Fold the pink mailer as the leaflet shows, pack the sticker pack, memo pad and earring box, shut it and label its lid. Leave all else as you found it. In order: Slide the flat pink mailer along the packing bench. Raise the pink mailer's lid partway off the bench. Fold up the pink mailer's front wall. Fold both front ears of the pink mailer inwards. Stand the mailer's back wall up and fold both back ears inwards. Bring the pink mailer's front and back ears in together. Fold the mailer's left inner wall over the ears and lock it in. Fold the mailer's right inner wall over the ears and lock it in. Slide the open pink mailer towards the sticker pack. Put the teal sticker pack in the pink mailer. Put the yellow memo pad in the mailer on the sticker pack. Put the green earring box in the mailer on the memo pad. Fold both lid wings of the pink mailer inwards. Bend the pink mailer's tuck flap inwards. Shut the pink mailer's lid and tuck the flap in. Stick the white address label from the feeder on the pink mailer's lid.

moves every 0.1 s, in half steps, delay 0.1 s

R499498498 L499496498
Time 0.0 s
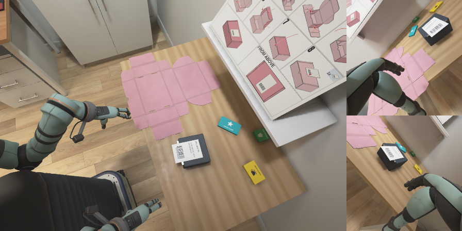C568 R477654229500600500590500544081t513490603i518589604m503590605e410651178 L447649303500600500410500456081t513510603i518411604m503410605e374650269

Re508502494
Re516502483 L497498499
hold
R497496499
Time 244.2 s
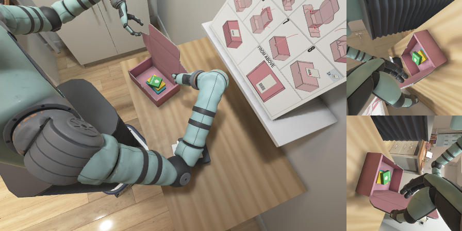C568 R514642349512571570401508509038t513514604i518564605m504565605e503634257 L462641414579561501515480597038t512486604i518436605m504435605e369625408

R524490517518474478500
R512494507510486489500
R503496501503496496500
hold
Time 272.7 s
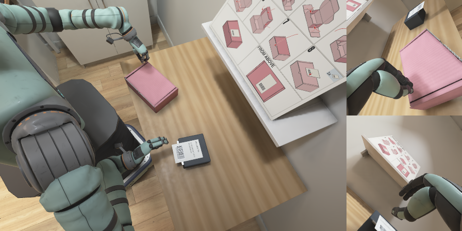C568 R491657283578553533548415520027t513520604i518558605m504559606e471622201 L464661386500600500414500552000t512467605i518460605m503460605e373625407

R517558472500524500500e479528517
R529540486498516501500
R539520499t500502500i500498500m500496499
R539508503t500505500i500495500m500494499 Li501499500
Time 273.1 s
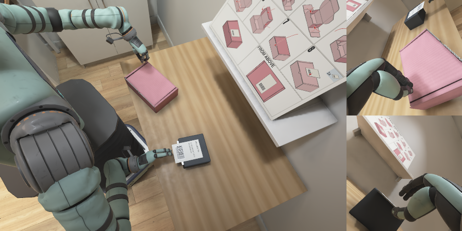C568 R496670276583552519551415512027t513520604i518558605m504559606e467628205 L464661386500600500414500552000t512467604i518460605m503460605e373625407

R531500505m500494500
R520496504t500504500i500495500m500495500
R510494502t500503500i500495500m500495500 Li500499500
R503492501t500503500i500495500m500495500
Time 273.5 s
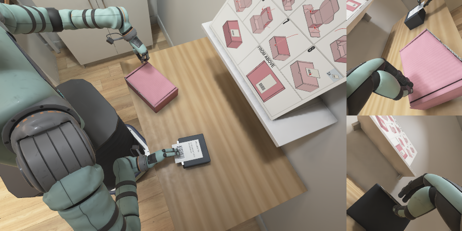C568 R503672277583553518551415512017t513524604i518554605m504553605e472628207 L464661386500600500414500552000t512467604i518460605m503460605e373625407

R500492500t500504500i500495500m500495500
Rt500504500i500495500m500495500
Rt500504500i500495500m500495500
Rt500504500i500494500m500495500
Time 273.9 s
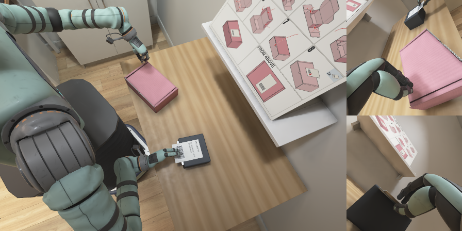C568 R504671277583553518551415512007t513528604i518548606m504547605e473627207 L464661386500600500414500552000t512467604i518460605m503460605e373625407

Rt500504500 Lt501497499
Rt500504500
Rt500504499i499496499m500498499
Rt501511495i499492496m500495497 Lt500496499
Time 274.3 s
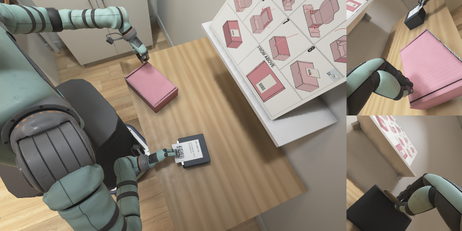C568 R504671277583553518551415512000t513531605i518544606m503543606e473627207 L464661386500600500414500552000t512468604i518460605m503460605e373625407

R497496499t502518492i498487494m500493496
R495482498t502518492i499487494m501493496
R489468496i500487494m501492496
R480460494t502517493i502487494
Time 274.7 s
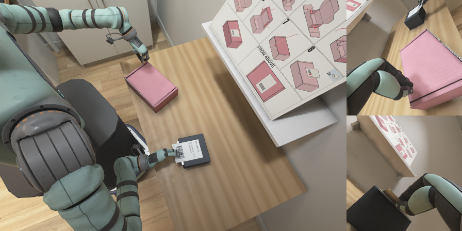C568 R504669278583553518551415512000t513534604i514542605m503542605e473627206 L464661386500600500414500552000t512467604i518460605m503460605e373625407

R472456493i502486494m500494497
R468452493t501516493
R465448492
R463448493e475486481
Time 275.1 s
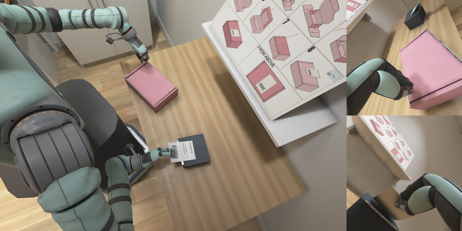C568 R499660276583553518552415512000t514534603i517542605m503541605e469623201 L464661386500600500414500552000t512467604i518460605m503460605e373625407

R465452492e477488484
R480470494
hold
R497496499
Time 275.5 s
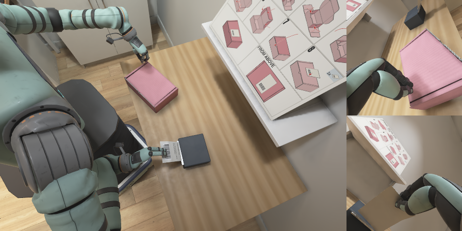C568 R492651275583553518552415512000t514534603i517542605m503541605e464620198 L464661386500600500414500552000t512467604i518460605m503460605e374625408

R497498499502502499500
hold
hold
R491480531500492500500t499516493i499487494
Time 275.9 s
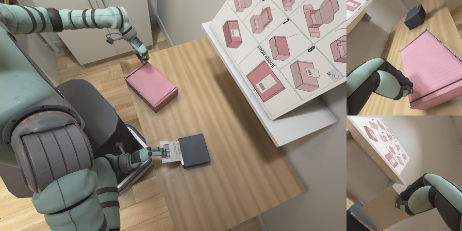C568 R492651275583553518551415511000t514534603i517542605m503541605e463621198 L464661386500600500414500552000t512467604i518460605m503460605e374625408

R488464563500486500500
R510472582500486500500
R536486589500484500500e558540556
R549492592500484500500e575534564
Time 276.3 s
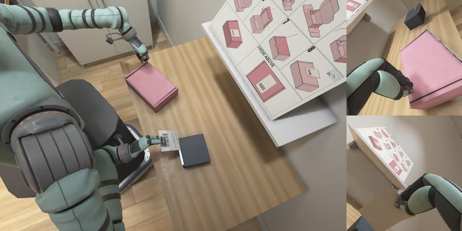C568 R492647287582553524551415515000t514534603i517542605m503541605e466627203 L464661386500600500414500552000t512467604i518460605m503460605e374625408

R551494593500484500500e575528568
R551494593500484500500e573520569
R550494591500484500500e574510571
R548494590500484500500
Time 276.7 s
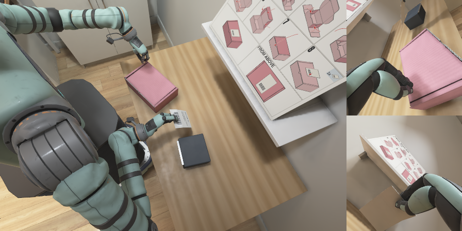C568 R503646308579553533548415521000t514534603i517542605m503541605e481633218 L464661386500600500414500552000t512467604i518460605m503460605e373625407

R541492591500484500500
R521492585500484500500
R495494578500484500500t498516493
R464494568501484502500
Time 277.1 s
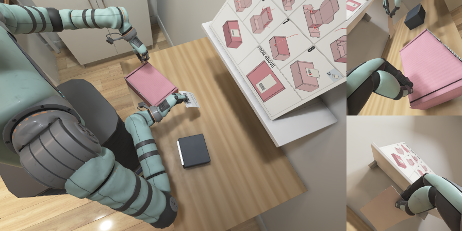C568 R512645328575552541545415526000t514534603i517542605m503541605e493635233 L464661386500600500414500552000t512467604i518460605m503460605e373625407

R435492560501484502500e489528552
R418492555500484500500e476532551
R411496554500484500500e465536552
R408498553500484500500
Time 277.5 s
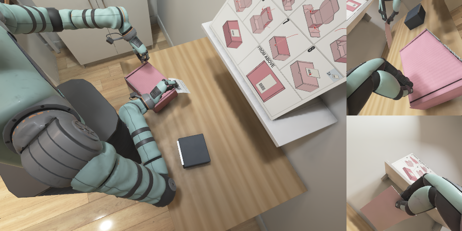C568 R499644342569552550542415531000t513534603i517542605m503541605e490641245 L464661386500600500414500552000t512467604i518460605m503460605e373625407

R410500552500484500500
R418510551500484500500 Lt501496499
R432518544500486500500
R461512525
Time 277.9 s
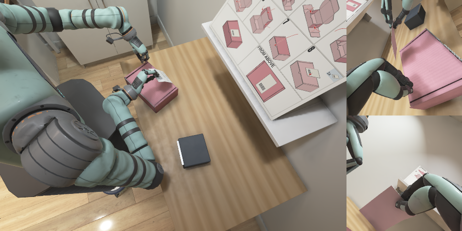C568 R480646355563552557538415536000t513534603i517542605m503541605e480649256 L464661386500600500414500552000t512467604i518459605m503460605e373625407

hold
R499498498
hold
hold
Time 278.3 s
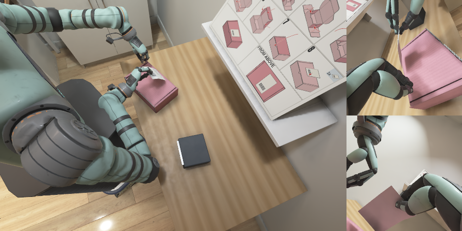C568 R475648358561552559537415537000t513534603i517542605m503541605e478650259 L464661386500600500414500552000t512467604i518459605m503460605e373625407

hold
R501498497t497516493
hold
hold
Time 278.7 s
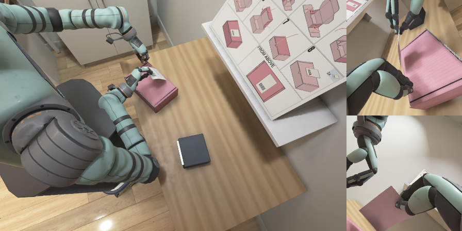C568 R475648358561553559537415537000t513534603i517542605m503541605e478650259 L464661386500600500414500552000t512467604i518459605m503460605e373625407

R501508497497498499500
R500518496496496497500e515494499
R498522496496498497500
R499522498
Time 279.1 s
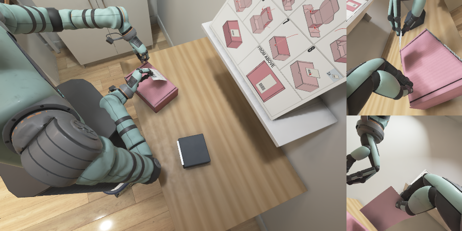C568 R475650358561553559536415539000t512534603i516542605m503541605e480649259 L464661386500600500414500552000t512467604i518459605m503460605e373625407

R496524495499498498500
R491528491 L504498494
R489532487 L528502466i500501499
R489536485 L555508438
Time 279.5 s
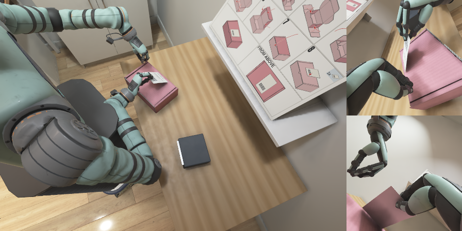C568 R474656357561552559534415540000t512534603i516542605m503541605e479649258 L464661385500600500414500552000t512467604i518459605m503460605e374625407

R489538485 L568512425
R489538487 L567514426
R491530491 L547514444
R492522493 L527516465
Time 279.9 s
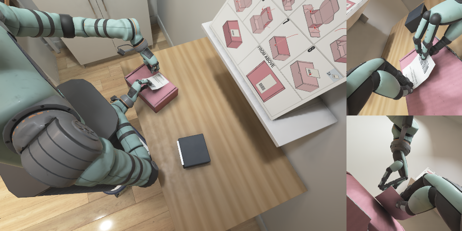C568 R472665354561552559534415540000t512534603i516542605m503541605e477650256 L478665371500600499414500552000t512467604i518460605m503460605e389629401

R494512496e502500504 L513520481
Rt498512495i500490495m501496497e504498505 L505522491i500499500
Rt499504499i500496499m500499500 L501522493
Rt500499500i500501500m500501500 L501520493
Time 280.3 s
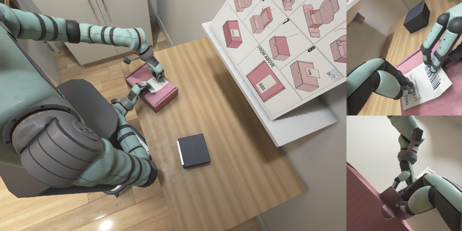C568 R471668354561553559534415540000t512534603i517542605m503541605e476650257 L482670366500600500414500552000t512467604i518460605m503460605e393631397

Ri500501500m500501500 L498512496
R499496498t500498500i500502500m500502500 Lt501492497i500501499m500501499
R496496495t500499499i500506501m500503500 Lt502492497i500502499
R490496489t500495500i500510500m500508500
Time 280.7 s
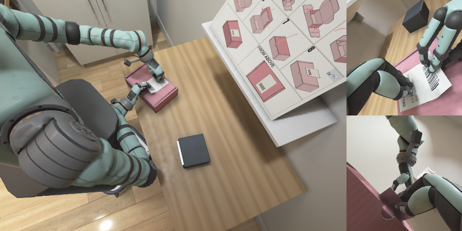C568 R471668354561553559534415540000t512531604i517541605m503542605e476650257 L482671365500600500414500552000t511467604i518461604m503460604e393632396

R482492482t500493500i500512501m500510500 L499512498
R474490475t500493499i501511500 Lt501493498i500500499m500503500
R471490472t500495499i501506499 Lm500502500
R472488474t500496499i501502499 Li499502499m501500500
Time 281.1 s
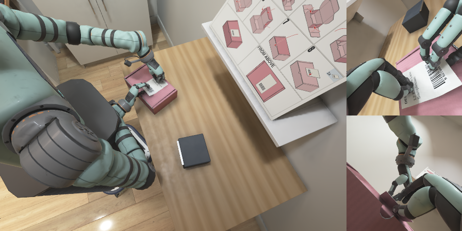C568 R468668351561552559534415540017t513522605i517552606m503552605e474651254 L482671364500600499414500552000t514466603i519460605m503461604e393632396

R480490481t499498499 Lt499493498m500499500
Li499503498
Rt499501499
R493496495t499502499 Lt500492498i499504498
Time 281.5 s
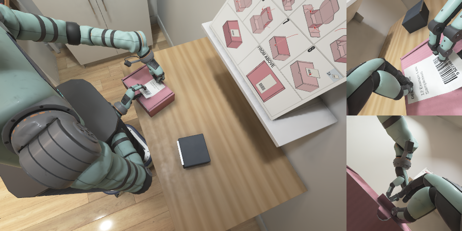C568 R465667348561552559534415540023t513518604i518554605m503553605e472651251 L482671364500600499414500552000t514465603i518460605m504461604e393632396

Rt499503499
Rt499504500
hold
Lt500493498
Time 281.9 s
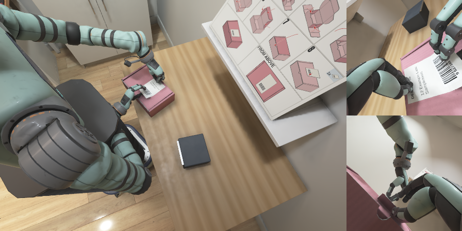C568 R465667347561552559534415540021t513520604i518554605m503553605e472651251 L482671364500600499414500552000t513465603i518459605m503461604e393632396

Rt500502500
Rt500503500
L500512504
L500516504
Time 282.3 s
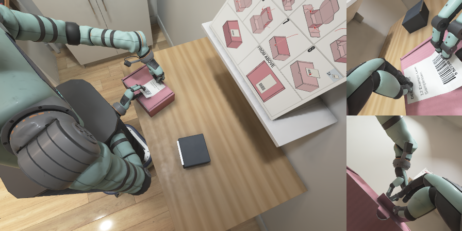C568 R464667347561553559534415540018t512523604i518554605m503553605e471651251 L482671364500600499414501552000t513464603i518460605m503460604e393632396

R496498497
R491496491
R489496487
R489498487e497500493
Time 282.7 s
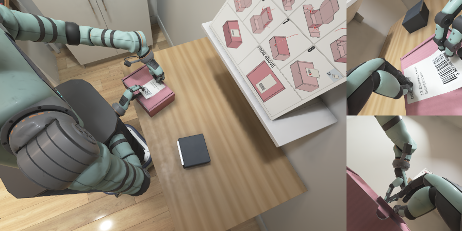C568 R463666346561552559534415540016t513525604i518554605m503553605e471651250 L482671364500600499414501552000t513464603i518459605m503460604e393632396

R494498492
hold
hold
hold
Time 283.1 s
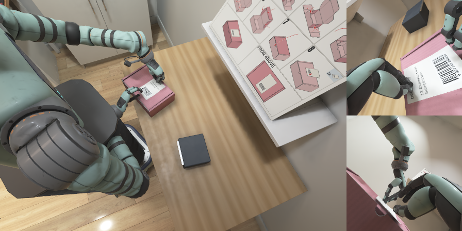C568 R461666344561552559534415540016t513525604i518554605m503553605e470651249 L482671364500600499414501552000t513464603i518459605m503460604e393632396

hold
hold
R504498503
hold
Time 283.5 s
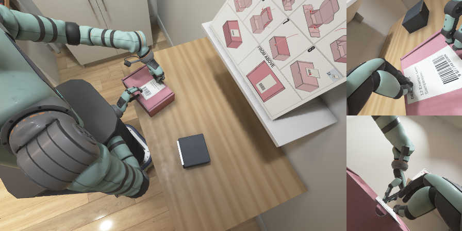C568 R461666344561552559534415540016t513525604i518554605m503553605e470651249 L482671364500600499414501552000t513464603i518459605m503460604e393632396

hold
R503492501t500499500m500499500 L498496505
R504484503t500503500i500496500m500495500 L492478506500502500500t501496499i499501499m500498500e493498508
R511484510499502503500 L472472511500506500500t501505501i500491502m500491501e476496516
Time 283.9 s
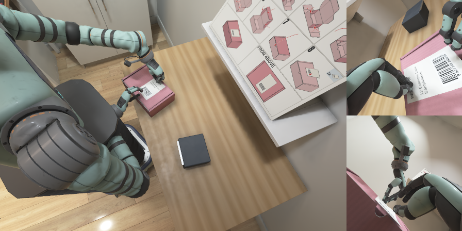C568 R462666344561553559534415540016t513525604i518554605m503553605e470651249 L482671365500600500414500552000t512465604i518460605m503460604e393632396

R519488517496504506500i500496500m500495500 L450480515502510499500t501513500i500484501m500482502
R530494526494504510500t500503500i500496500m500495500 L435488518500514500500t501514500i501484500m500486501
R541500536492506511500t500503500i500496500m500495500 L430496520500516500500i500487500m500489500
R548504539492506511500i500496500m500495500 L431500522500516500500t500506500i500493499
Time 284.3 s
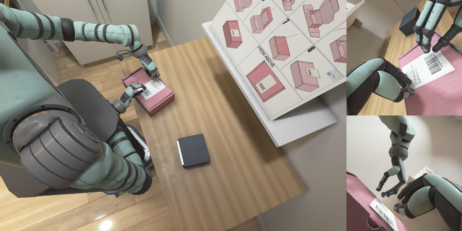C568 R467664348560557556539418541008t513528604i518549605m503547605e472651252 L473667368500600500418500557014t512474604i518449606m503446606e385631401

R550504540493506512500t500503500i500495500m500496500e530492539 L437500521500514500500
R549502538491506513500t500503500i500495500e531490541 L454506515501510502500
R546500536491506513500t500503501 L472512507499506503500
R535500527494506510500t500503501 L487514502
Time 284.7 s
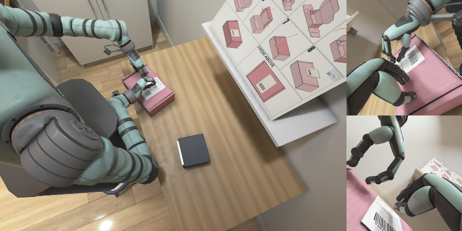C568 R478666358557566549549425545000t513531604i518544605m503542605e478650260 L460668373501600500424500565026t513480604i518442605m503441605e373629404

R525500519496504506500t500504500 L497518499500502500500
R513506509t500503499i500498500m501499500 L499518498
R506512504t501509496i499493497m501497498 L499516498
R504520503t502516493i499488495m501495497 L497514499
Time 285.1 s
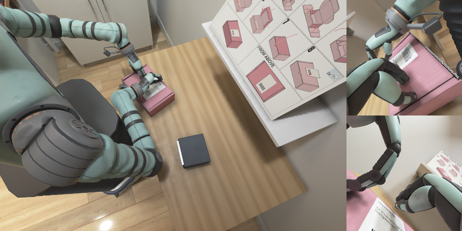C568 R484667362554571545554429546000t513534605i518543606m503542605e481649264 L458671373501600500426501567026t513480604i518442605m503442605e371630404

R503524501t501508497i499493498m500498499
R485516487t501502499i499497499m499500500
R464506471 Lt501495500i500502500m500501500
R454502464t500502499i499495498m500498499 Lt501492499i500504499
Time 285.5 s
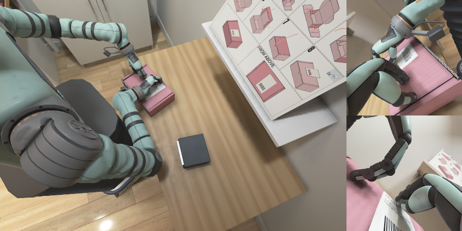C568 R483671362555570546554429545000t513538603i518543606m504541605e480649264 L458671373501600500426501567026t512481604i518442605m503442605e371630403

R453502463t501509496i499489496m501495498e474510473 Lm500502500
R455502462t502515493i499486494m501494497
R454502464t502512495i499488495
R456502472t501503498i501495498m500499499 Lt501494499
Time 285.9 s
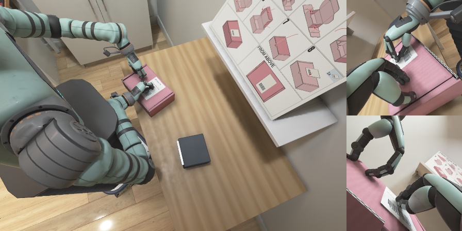C568 R473672354554570546554429546000t512538602i517542606m504540605e473651258 L458672373500600500426500567023t512479604i518446604m503442604e371630404

R458500487t501497500i502498499m500501500 Lt501495499m500501500
R469500510i498501500 Li500499500
R486500531t501504498i498495498m500497499 Lt501496500i500499501
R513498540t502511495i498488495m500494497
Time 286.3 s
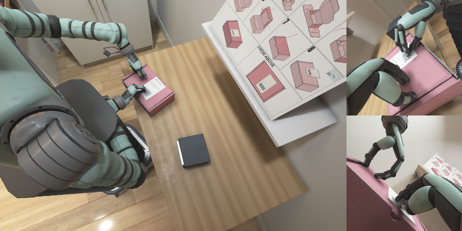C568 R464672351555570546554429545000t512538601i519543605m503542605e466653256 L458672373500600501426500567023t512479604i518446604m503442604e371630404

R536498538t503514494i498487494m501494497e530494534 Lt501495500
R546496536i497489495
R548496535t502509497i498492497m501495498 Lt501497500i500499500
R548496535t503505499i501495498m500497499 Lt501498500i500498500m500500501
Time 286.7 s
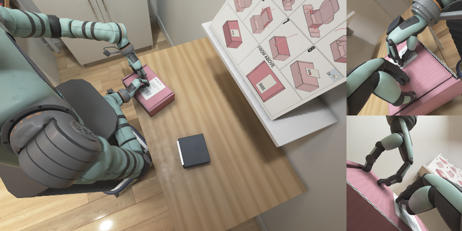C568 R470672360555570545554429546000t510539601i516540604m503541605e470652264 L458672373500600500426500567022t512479604i518445605m503443604e371630404

R547496533t503507498i500492497m500496498 Lm500499501
R545496520t502502500i498497499m501497499 Lt501499501
R541496502t503501500 Li500498501
R539498479
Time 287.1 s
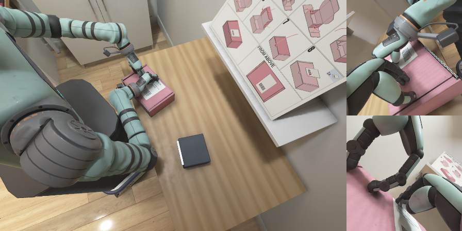C568 R480671367555570545554429546000t510539602i517539604m503541605e477650269 L458672373500600500426500567023t512479604i518444605m503443604e371630404

R536498460t503503500m500498499
R525498455t502504499i499495498m500498498e527488458
R511500457t503505499m500497498 Lt501500500i500498500
R485500460t503505498i499494497
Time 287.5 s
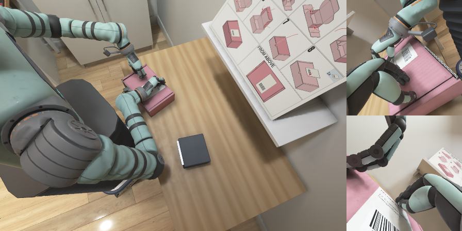C568 R487671360554571546554429546000t511539603i518540605m503541606e483648262 L458671373500600501426500567023t512479605i518444605m503443605e372630404

R464500462t503506498i499493497
R456500463t503507497i499492497m500496498 L499514498
R454500464t503505498i499494498
R454500464t504509496i499491496m501495497
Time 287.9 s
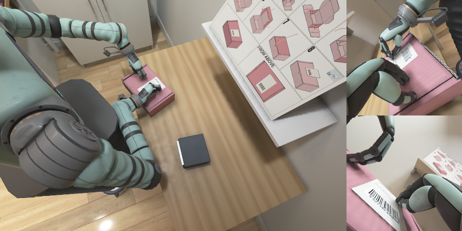C568 R481672351554571546554429546000t511540602i517540605m503542605e479649254 L458671373500600501426500567023t512480604i518444605m503443604e372630404

R457496465
R468472462t504511495i499491496m501494497e482502467
R482448462t504512495i499491496
R493462477t504513494i499490495m500493496
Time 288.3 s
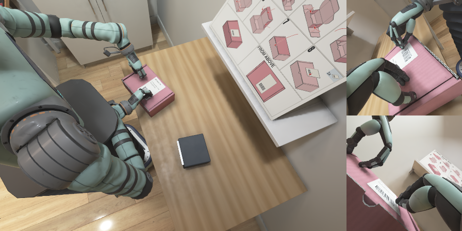C568 R472669343554570546554429546000t510540602i517539604m504542605e473650247 L458671373500600501426500567024t512480604i518444605m503444604e372630404

Rt505514494
Rt504506498i499495498m501496498
R501498502t502496501i500503501m501500500
Rt501496501i501503501
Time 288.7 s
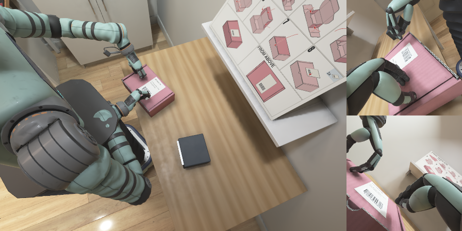C568 R471665340554571545554429546000t511541602i518538604m503541605e472650244 L458671373500600501426500567024t512480604i518444605m503444604e372630404

Rt501497500i502501500
R500498500
R499498498m500499500
Rt500499500i501502501
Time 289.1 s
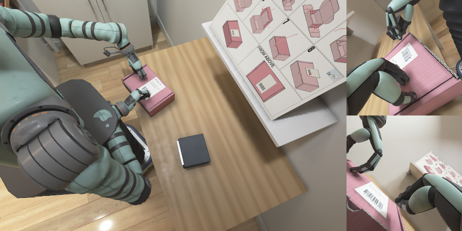C568 R471665340555570545554429545000t511538602i519538604m503542606e472650244 L458671373500600501426500567024t512480604i518444605m503444604e372630404

R500498500t500499500i501503501m499499500
hold
Rt500498500
R520490486t500496501i501505502m500502500 L498500501
R553474463t499485502i503515504m499513502 L496472502
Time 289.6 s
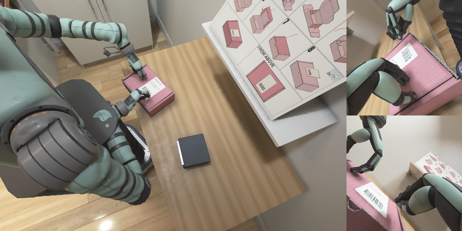C568 R471664339554570545554429546000t510538602i519539604m502542606e472650244 L458671373500600501426500567024t512479604i518443605m503443605e372630404

R572468448t499472502i503529504m499526502 L486448513t500502500i500498500m500498500e488478517
R575470444t500471501i501527501m500527500 L471444532t500506500i500494500m500494500
R573474445t501481500i498520499m501518498 L455450546t500511500i500489500m500489500
R572480448t502491500i498511498m502508498e569428454 L445456557t500511500i500489500m500489500
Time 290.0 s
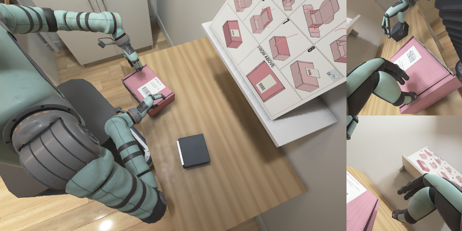C568 R487658329554571546554429546041t510512604i521564609m502567607e484641233 L454662378500600500426500567031t513482604i518439605m503439605e368625408

R571482450i498505498e567422459 L443460565
R573482449 L442460568
R556486460t501500500i499500499 L455468550
R524492482 L478484519
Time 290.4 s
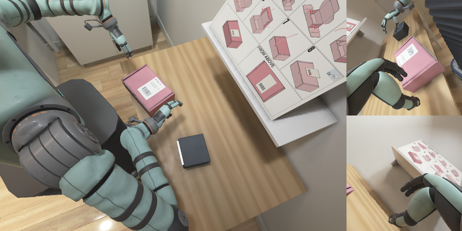C568 R503655318554571546554429546052t511507604i519571606m503571606e499623223 L441653393501600500425500567049t513491604i518430605m503430605e355615413

Ri499499499 L495496503
Rt501501501
hold
hold
